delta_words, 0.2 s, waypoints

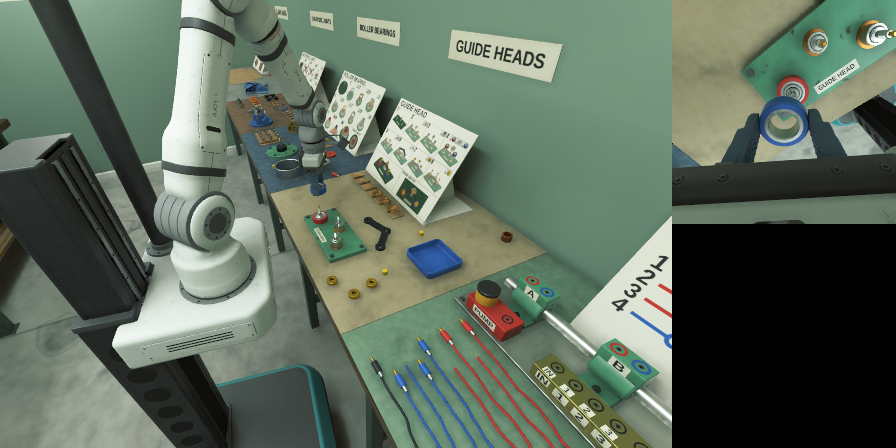R -85 505 877, 0 100 0, -16 0 -99, 49. Base. Camera 637, -4 59 80, 100 6 0

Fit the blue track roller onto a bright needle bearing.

R right 19 near 53 ccw 1 close 11
